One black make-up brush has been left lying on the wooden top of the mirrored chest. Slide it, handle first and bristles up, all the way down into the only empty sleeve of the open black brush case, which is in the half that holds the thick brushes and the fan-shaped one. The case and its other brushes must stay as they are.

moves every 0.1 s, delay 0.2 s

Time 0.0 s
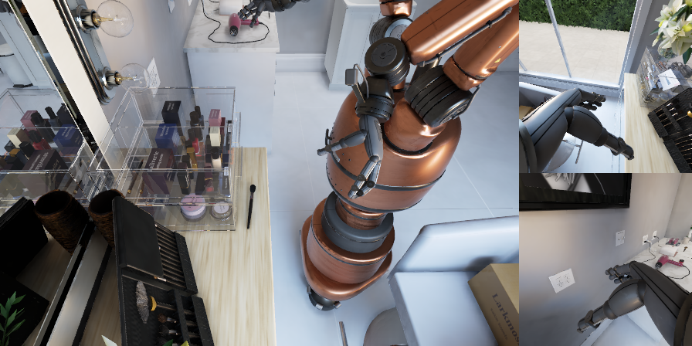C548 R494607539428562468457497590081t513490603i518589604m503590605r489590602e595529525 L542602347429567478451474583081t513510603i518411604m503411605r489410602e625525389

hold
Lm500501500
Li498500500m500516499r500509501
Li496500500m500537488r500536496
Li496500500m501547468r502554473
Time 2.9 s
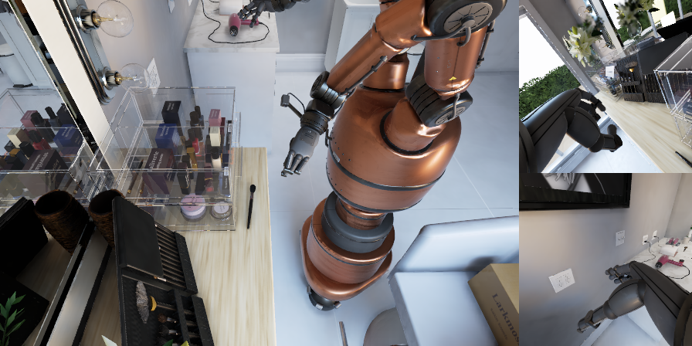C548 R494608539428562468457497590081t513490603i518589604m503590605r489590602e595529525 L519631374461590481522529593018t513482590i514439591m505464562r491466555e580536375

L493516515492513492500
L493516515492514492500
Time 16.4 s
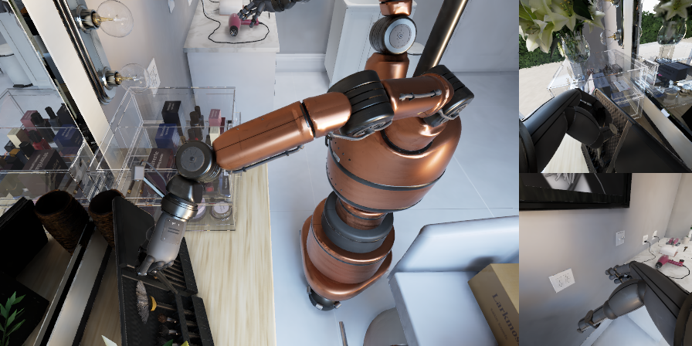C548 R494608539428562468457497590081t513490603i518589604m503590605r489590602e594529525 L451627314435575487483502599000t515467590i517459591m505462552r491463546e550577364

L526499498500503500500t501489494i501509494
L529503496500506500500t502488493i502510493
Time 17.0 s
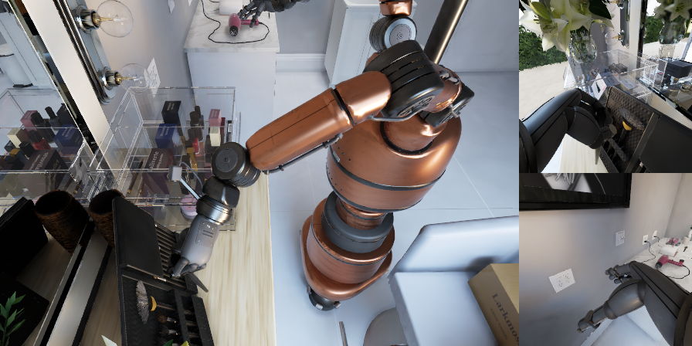C548 R494608539428562468457497590081t513490603i518589604m503590605r489590602e594529525 L466627312434575492491503600000t514467590i516459591m505462553r491463546e563562359

L524516491500509500500
L522517491501509500500
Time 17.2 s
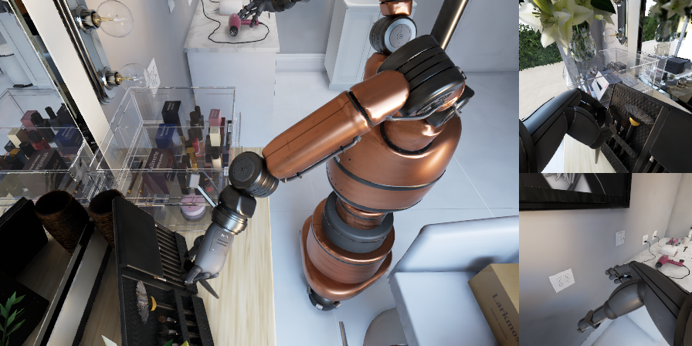C548 R494608539428562468457497590081t513490603i518589604m503590605r489590602e594529525 L472630311433575497498502600000t514467590i516459591m505462553r491463546e568560356

L521518491501509500500
L520519492500509500500
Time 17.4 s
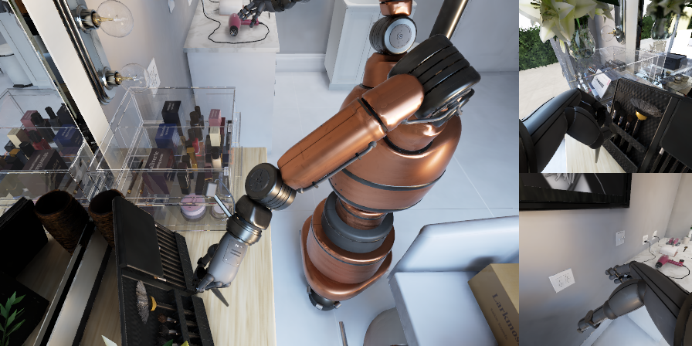C548 R494608539428562468457497590081t513490603i518589604m503590605r489590602e594529525 L477633309433575501505503600000t514467590i516459591m505462553r491463546e571559354

L518521492500509500500
L517522493500510500500
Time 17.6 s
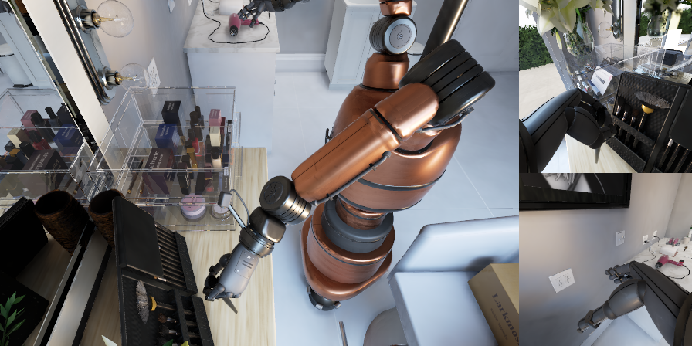C548 R494608539428562468457497590081t513490603i518589604m503590605r489590602e594529525 L482637307434575506511502599000t514467590i516459591m505462553r491463546e575560350

L516522493500511500500
L514524494500512500500
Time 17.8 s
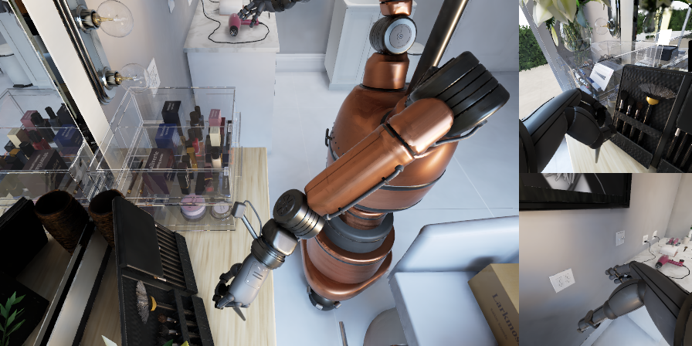C548 R494608539428562468457497590081t513490603i518589604m503590605r489590602e594529525 L486642305434575511518502598000t514467590i516459591m505462553r491463546e579563346

L511525496500513500500
L508523498500512500500
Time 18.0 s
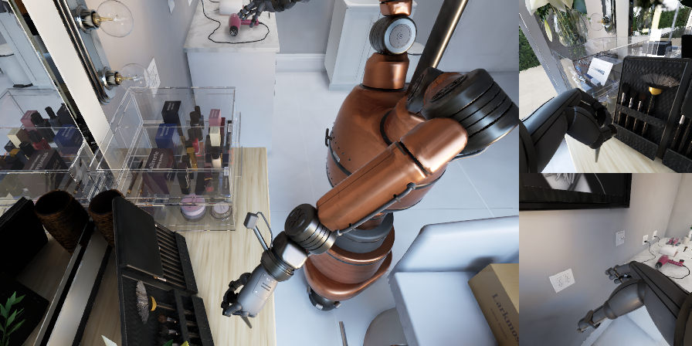C548 R494608539428562468457497590081t513490603i518589604m503590605r489590602e594529525 L490647304436575516526502597000t514467590i516459591m505462553r491463546e584567341

L506519498500511501500
L504515500500510501500
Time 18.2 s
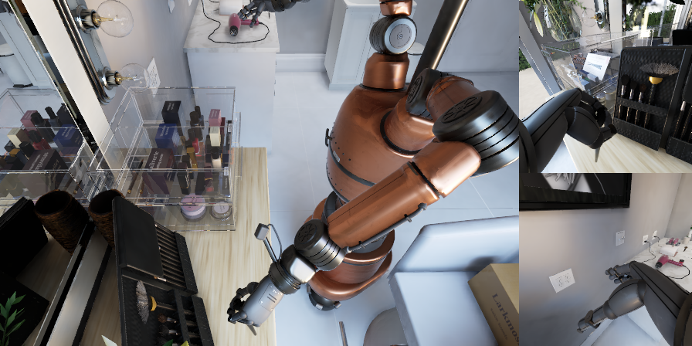C548 R494608539428562468457497590081t513490603i518589604m503590605r489590602e594529525 L492653303438575522535502594000t514467590i516459591m505462553r491463546e588573337

L502511500500508500500
L497506505497508497500
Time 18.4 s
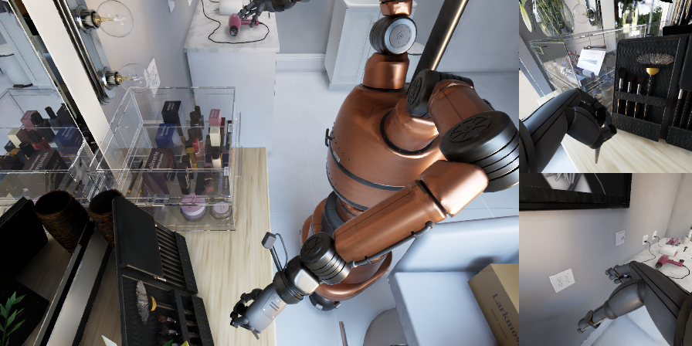C548 R494608539428562468457497590081t513490603i518589604m503590605r489590602e594529525 L493657303439575527543502590000t514467590i516459591m505462553r491463546e592580333

L493503512492509494500
L490502517489510492500t501494496i501505496
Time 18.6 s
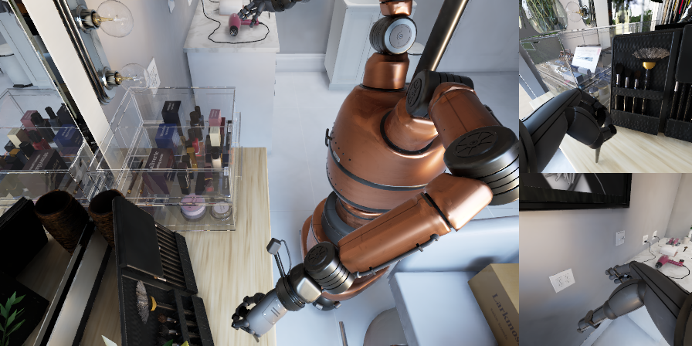C548 R494608539428562468457497590081t513490603i518589604m503590605r489590602e594529525 L494660303441575531548502587000t515467590i516459591m505462553r491463546e594584332

L490502519488510492500
L491504519488510491500
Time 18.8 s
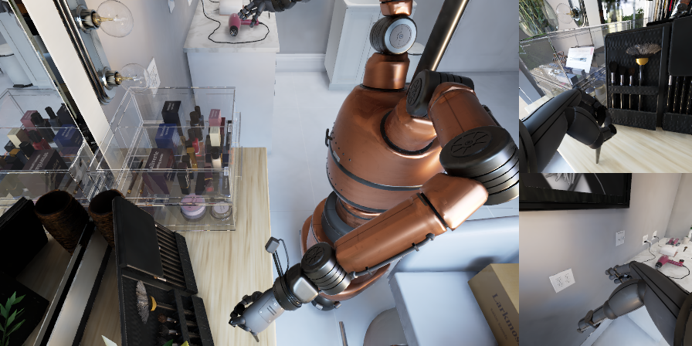C548 R494607539428562468457497590081t513490603i518589604m503590605r489590602e595529525 L493661305447579530555505584000t514467590i516459591m505462553r491463546e591583333

L492505518488510491500
L493506518488510491500
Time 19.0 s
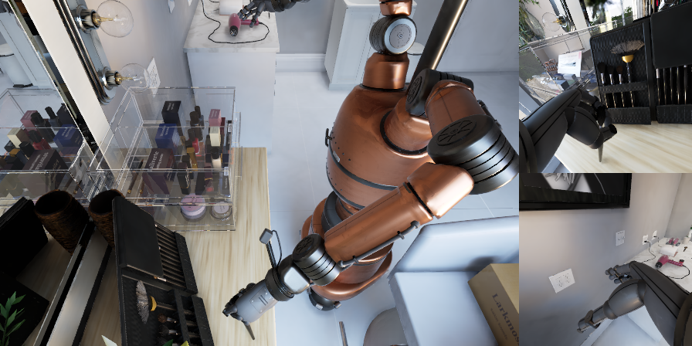C548 R494608539428562468457497590081t513490603i518589604m503590605r489590602e594529525 L491662309454585527561509579000t515467590i517459591m505462553r491463546e586579335

L494507518488510491500
L495508518488510492500
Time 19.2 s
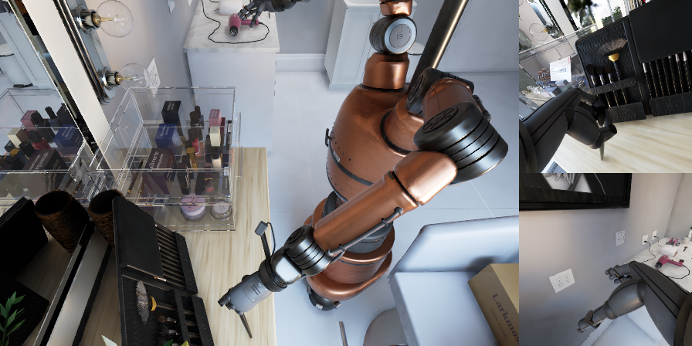C548 R494608539428562468457497590081t513490603i518589604m503590605r489590602e594529525 L489663313462590522568511573000t515467590i517459590m505462553r491463546e580576339

L496509518488510492500
L498511517488510491500
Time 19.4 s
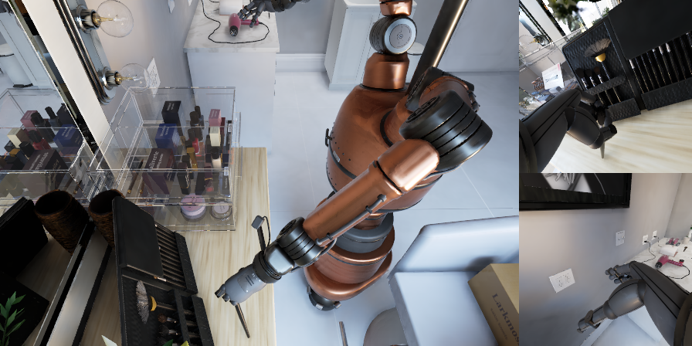C548 R494608539428562468457497590081t513490603i518589604m503590605r489590602e594529525 L488665317469594516574513566000t515467590i517459590m505462553r491463546e575574343

L499512517488510491500
L500513517488510491500
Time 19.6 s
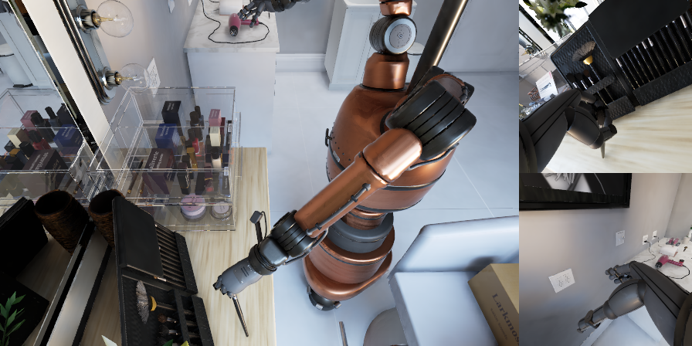C548 R494608539428562468457497590081t513490603i518589604m503590605r489590602e594529525 L487667321476597510579514559000t515467590i517459590m505462553r491463546e570572347

L501514516488510491500
L502515515488510491500
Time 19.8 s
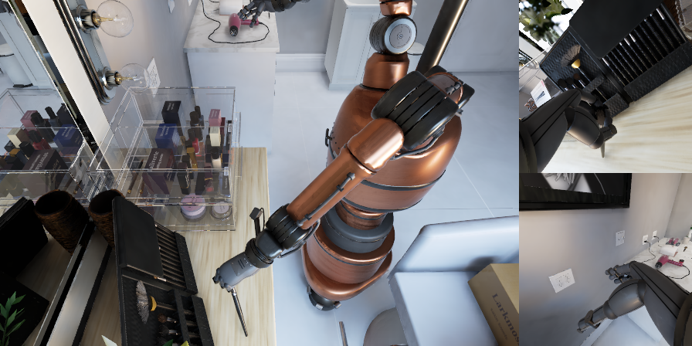C548 R494608539428562468457497590081t513490603i518589604m503590605r489590602e594529525 L487670324483599502585513551000t515467590i517459590m505462553r491463546e565571351

L503515514488510491500
L505515513489510491500
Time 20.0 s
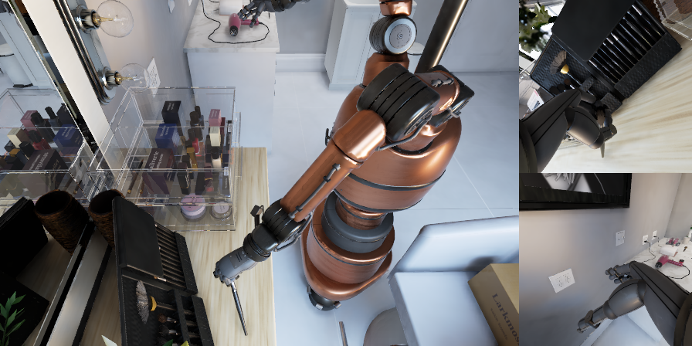C548 R494608539428562468457497590081t513490603i518589604m503590605r489590602e594529525 L487673328490599494589512543000t515467590i517459590m505462553r491463546e560570356

L506516512489510491500
L507517511488510492500
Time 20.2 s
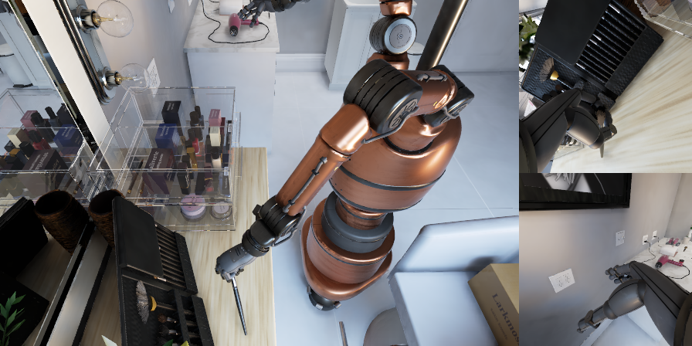C548 R494608539428562468457497590081t513490603i518589604m503590605r489590602e594529525 L488676331495599485593510535000t515467590i517459590m505462553r491463546e555571361

L508517510488510492500
L509517509488510491500e485509519
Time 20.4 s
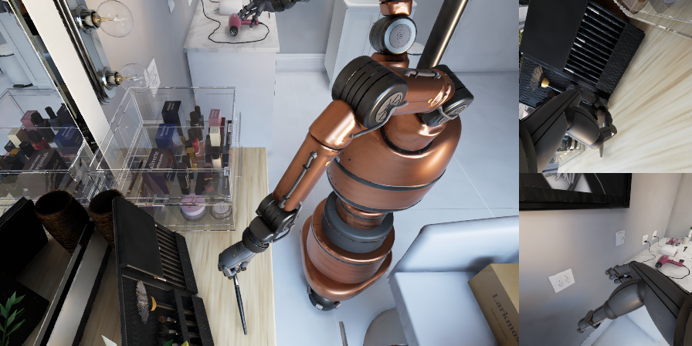C548 R494608539428562468457497590081t513490603i518589604m503590605r489590602e594529525 L490680333501597477596506528000t515467590i517459590m505462553r491463546e551572366

L510517508488510491500e486510519
L510515505489509492500e487511518
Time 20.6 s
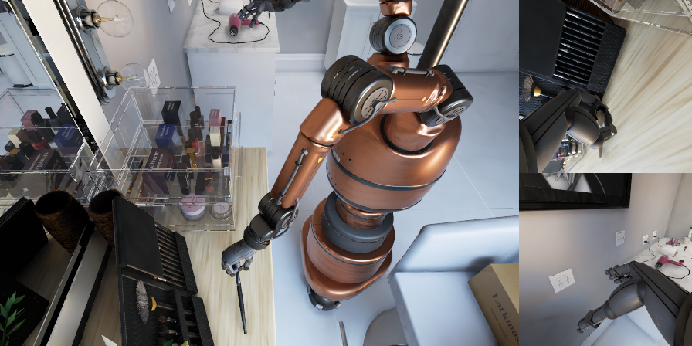C548 R494608539428562468457497590081t513490603i518589604m503590605r489590602e594529525 L491684335504595468598502520000t515467590i517459590m505462553r491463546e548574370

L509512504491508494500e490509515
L506507502495505496500e493506511
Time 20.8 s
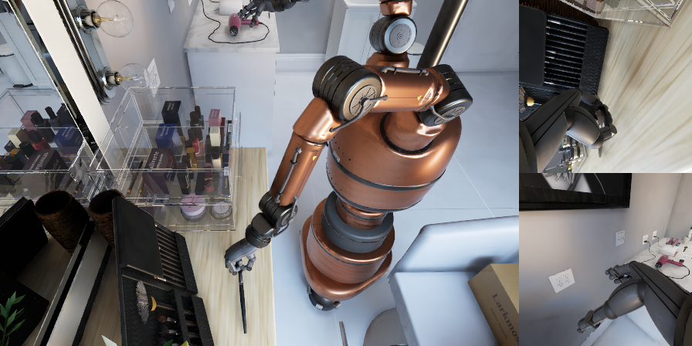C548 R494608539428562468457497590081t513490603i518589604m503590605r489590602e594529525 L493688336508591459599497512000t515467590i517459590m505462553r491463546e545576374

L503503501498502498500e497503505
L500500500
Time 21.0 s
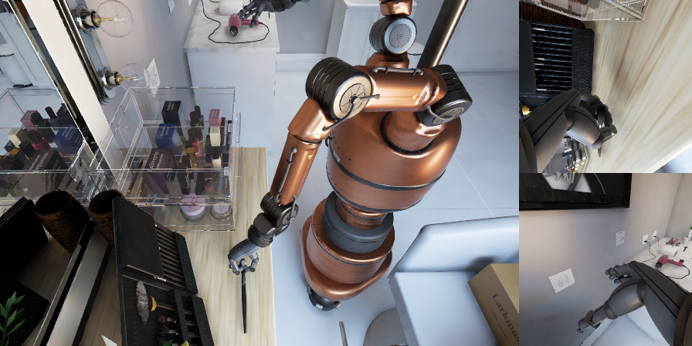C548 R494608539428562468457497590081t513490603i518589604m503590605r489590602e594529525 L495690337509587452600493506000t515467590i517459590m505462553r491463546e542578378

hold
hold
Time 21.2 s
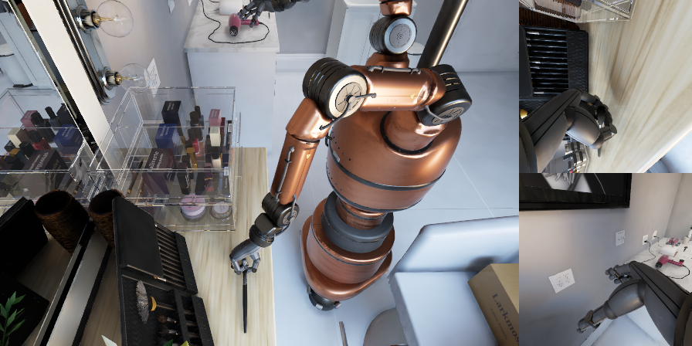C548 R494608539428562468457497590081t513490603i518589604m503590605r489590602e594529525 L496691337510586450599491505000t515467590i517459590m505462553r491463546e542579379

hold
L500502500500500505500t501494497i500505497
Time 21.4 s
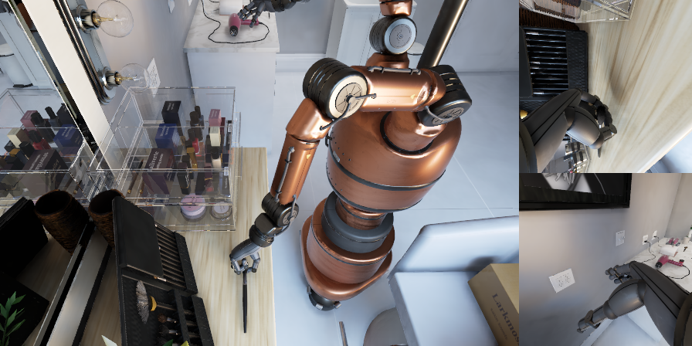C548 R494608539428562468457497590081t513490603i518589604m503590605r489590602e595529525 L496691337510586450599491505000t515467590i517459590m505462553r491463546e542579379

L501503500500500509500t500499499i500500499m500501502r500501503
L501502500500500507500t500507501i499491501m500500505r500501504
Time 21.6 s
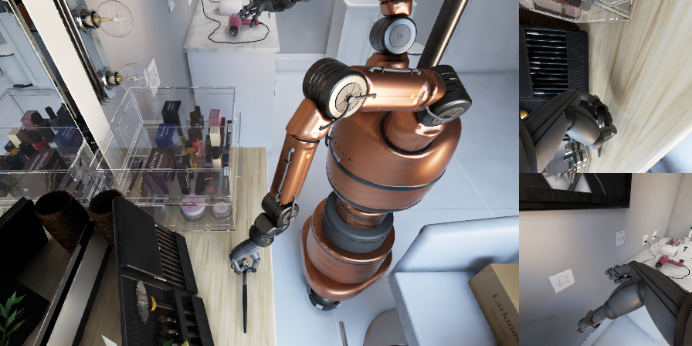C548 R494608539428562468457497590081t513490603i518589604m503590605r489590602e595529525 L496691337509586450600492505000t515467590i517459590m505462553r491463546e542579379

Lt500511500i498484501m500501508r500502506
Lt499511501i498484501m500501507r500501505
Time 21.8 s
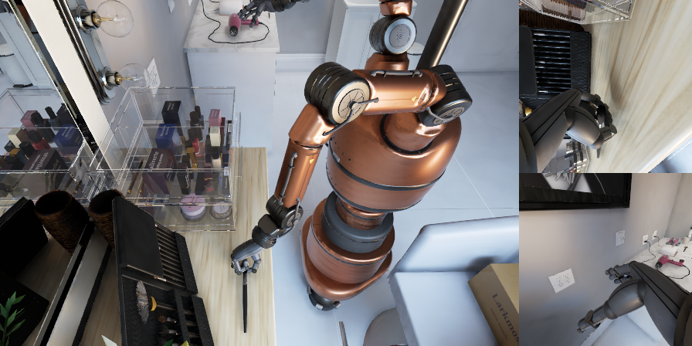C548 R494608539428562468457497590081t513490603i518589604m503590605r489590602e595529525 L496692337503587450600499505000t515468590i518458590m505463554r491464548e542580376

Li498487500r500501504
Li498495500m500500502r500501503
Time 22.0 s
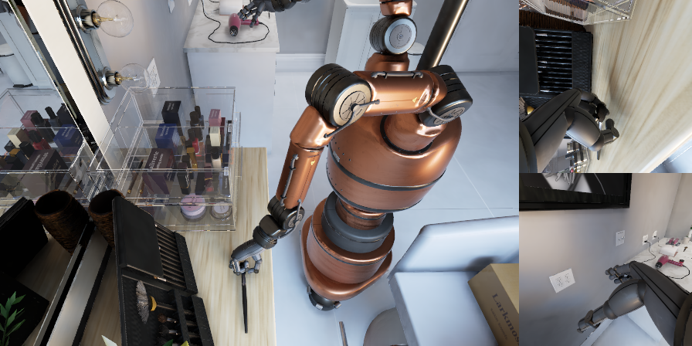C548 R494608539428562468457497590081t513490603i518589604m503590605r489590602e595529525 L496692337502587450600500505007t515474590i516448591m505463559r491465551e543580375

Lt500502500i499499500
hold
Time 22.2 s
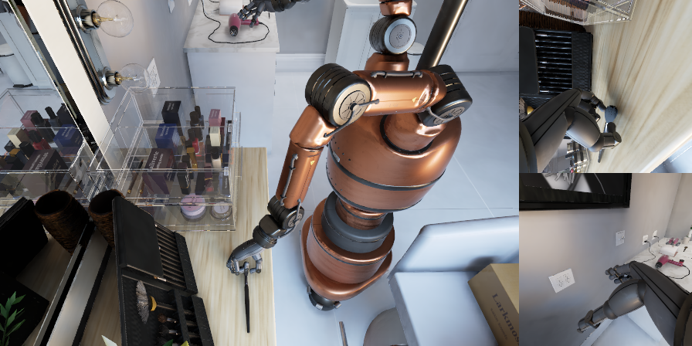C548 R494608539428562468457497590081t513490603i518589604m503590605r489590602e595529525 L496692337502587450600500505014t514479591i515440591m505464562r491466554e543580375

Li500501500
hold
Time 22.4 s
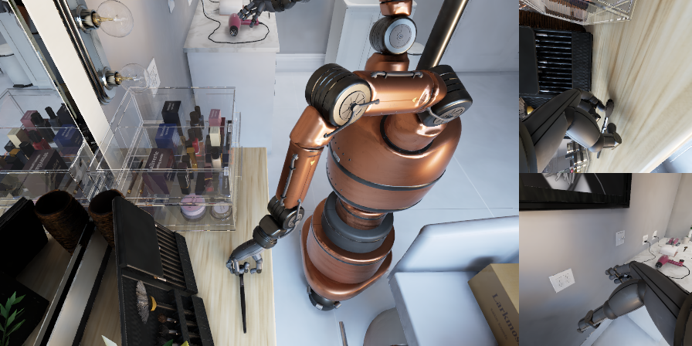C548 R494608539428562468457497590081t513490603i518589604m503590605r489590602e595529525 L496692337502587450600500505015t514480591i514440591m505463562r491466555e543580375

L499499498
L496498495500499500500
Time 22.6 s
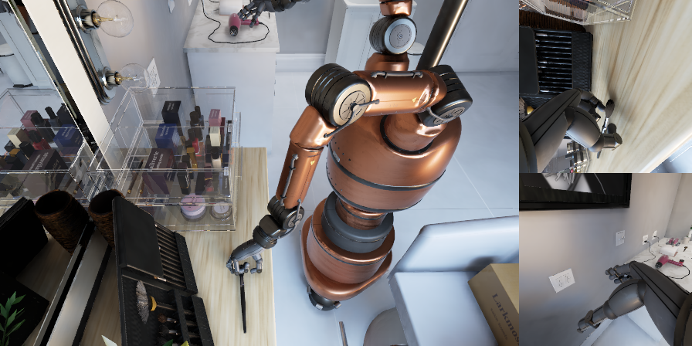C548 R494608539428562468457497590081t513490603i518589604m503590605r489590602e595529525 L496692337502587450600500505016t514480590i514441591m505463562r491466555e543580375

L494497492500498500500t500498500i500501500
L494498490500497500500t500495499i500505499m500500499r500500499
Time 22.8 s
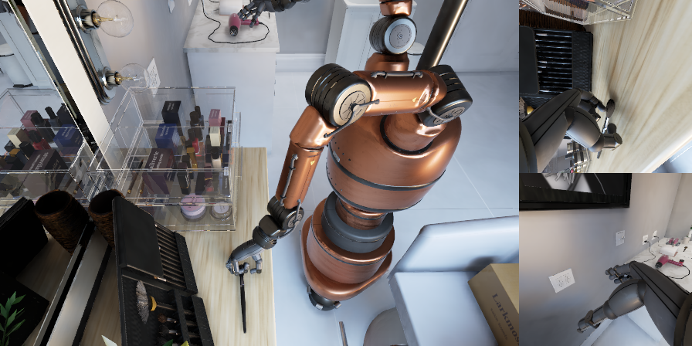C548 R494608539428562468457497590081t513490603i518589604m503590605r489590602e595529525 L495692337502587450600500505016t514480590i514441591m505463562r491466555e543580375

L495499490t500498500i500502500m499500500r501500500
L498499494t501494498i501506498m500500498r500500499
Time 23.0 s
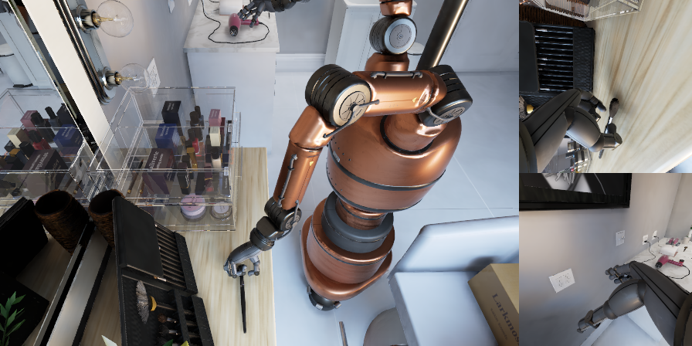C548 R494608539428562468457497590081t513490603i518589604m503590605r489590602e595529525 L494691335503587450600500507015t514479590i514441591m505463562r491466555e543580375

Lt500502501i500499501m500500501r500500501
Lt500502501
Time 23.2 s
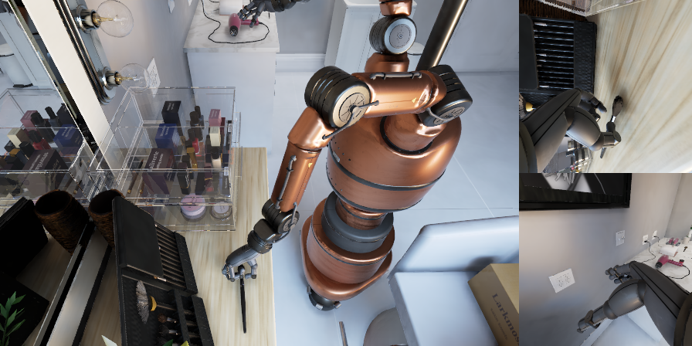C548 R494608539428562468457497590081t513490603i518589604m503590605r489590602e595529525 L493691333504587450600500508011t514477590i514444591m505463562r492466555e543581375

hold
L501501500
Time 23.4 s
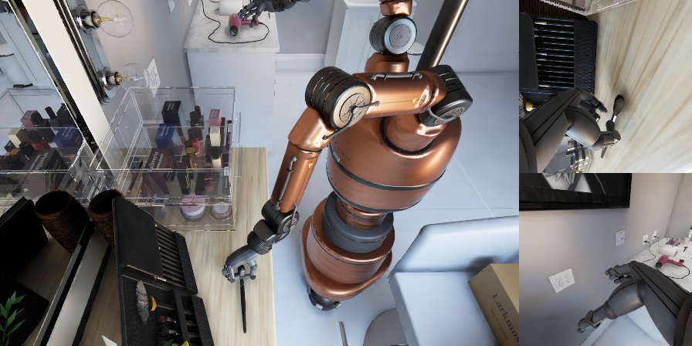C548 R494608539428562468457497590081t513490603i518589604m503590605r489590602e595529525 L493691332504587450600500508010t514476590i515445591m505463562r492466555e543581375

L501502498
L501502496499499500500
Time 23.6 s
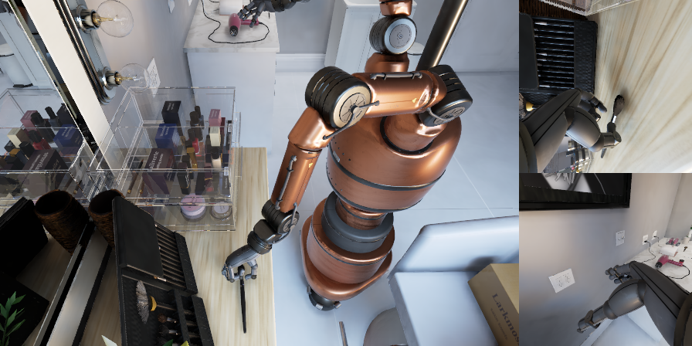C548 R494608539428562468457497590081t513490603i518589604m503590605r489590602e595529525 L493691332504587450600500508012t514478591i514443592m505463563r492466556e543581375

L501503496
L501503497
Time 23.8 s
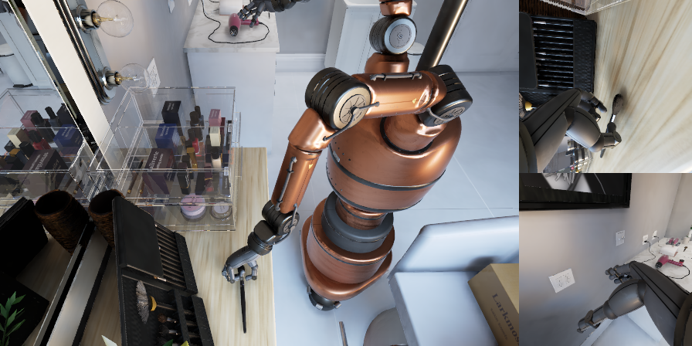C548 R494608539428562468457497590081t513490603i518589604m503590605r489590602e595529525 L493692332504587450600500508013t514478591i514443592m505463563r492466556e543581374

L500504497
L500504497
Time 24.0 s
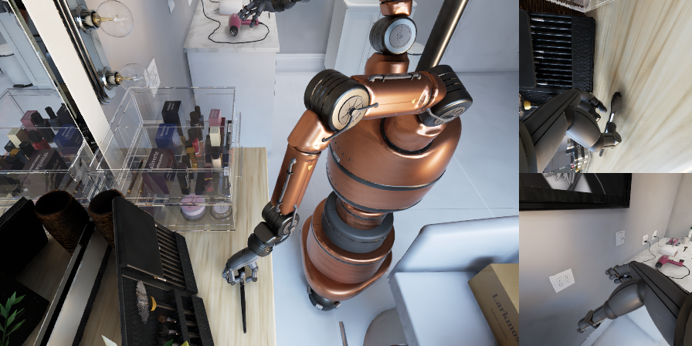C548 R494608539428562468457497590081t513490603i518589604m503590605r489590602e595529525 L493692331504586450600500509013t514478591i514443592m505463563r492466556e542582375

L501504497
L501504497
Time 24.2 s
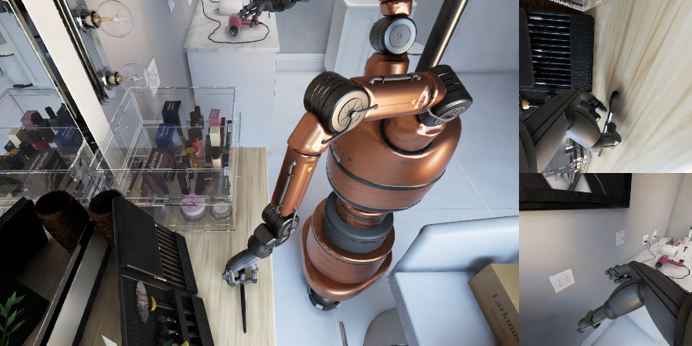C548 R494608539428562468457497590081t513490603i518589604m503590605r489590602e595529525 L493693330504586450600500509013t514478591i514443592m505463563r492466556e542583374

L501504497
L500499501
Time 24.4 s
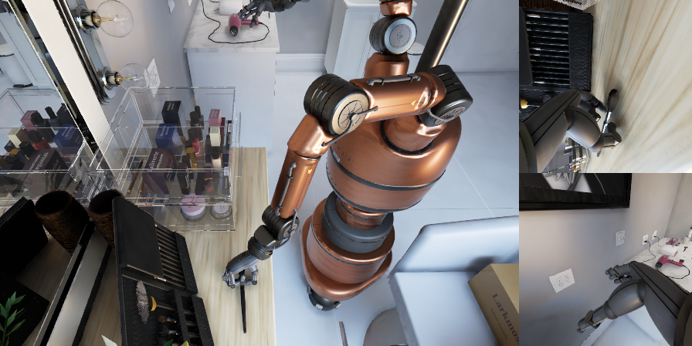C548 R494608539428562468457497590081t513490603i518589604m503590605r489590602e595529525 L493694330504586450600500509012t514478591i515443591m505463563r492466556e542584374

hold
L500500500
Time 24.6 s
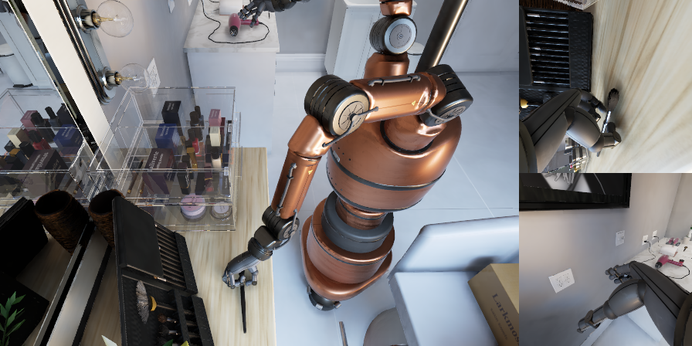C548 R494608539428561468457497590081t513490603i518589604m503590605r489590602e595529525 L493694330504586450600501509012t514478590i515443591m505463563r492466556e542585373

hold
hold
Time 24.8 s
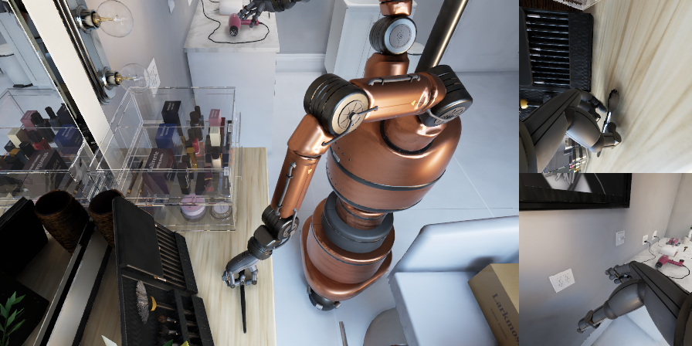C548 R494608539428562468457497590081t513490603i518589604m503590605r489590602e595529525 L493694330504586450600500509013t514478591i514443592m505463563r492466556e542584374

hold
Lt500495500i500505500
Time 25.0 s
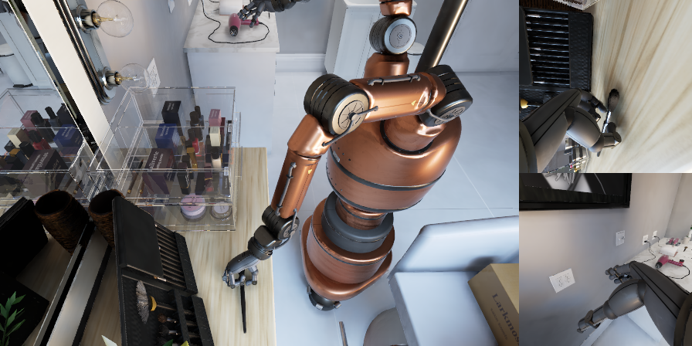C548 R494608539428562468457497590081t513490603i518589604m503590605r489590602e595529525 L493694330504586450600500509013t514478591i514443592m505463563r492466556e542584374

hold
Li500505500
Li501505500
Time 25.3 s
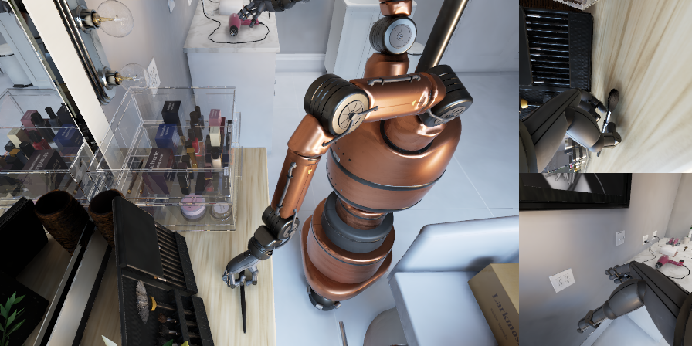C548 R494608539428562468457497590081t513490603i518589604m503590605r489590602e595529525 L493694330504586450600500509011t514477591i514444592m505463563r492466556e542584374

Li501505500
Lt500499500i500505500
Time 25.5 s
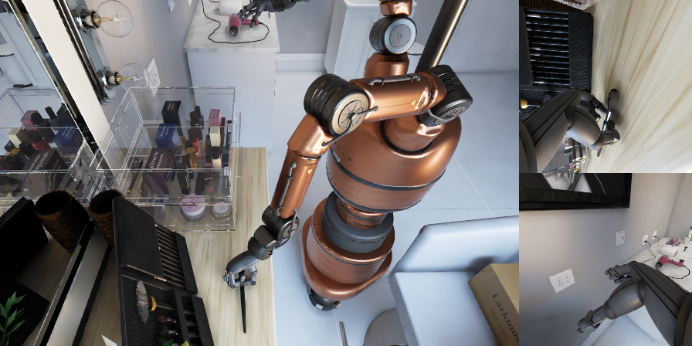C548 R494608539428562468457497590081t513490603i518589604m503590605r489590602e595529525 L493694330504586450600500509006t514474591i515447592m505463563r492466556e542584374

Lt500498500i500505500
Lt500497500i500505500
